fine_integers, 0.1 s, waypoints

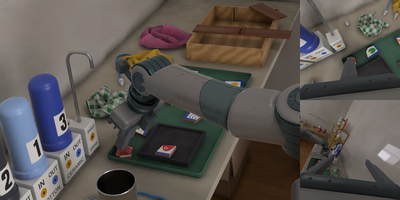R 544 -101 485, 67 72 -21, 73 -56 40, 128. L 721 311 34, 42 -27 -87, -55 -84 0, 0. Base. Camera 430 1235 739, 19 -83 -52, -98 -17 -9
54386,-10143,48513,-18378,-13217,-17996,12800,72130,31092,3372,27812,-8327,7423,0,0,0,0

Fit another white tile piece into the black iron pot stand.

54371,-10182,48518,-18367,-13215,-18010,12800,72117,31117,2745,27815,-8333,7415,0,54,5,7
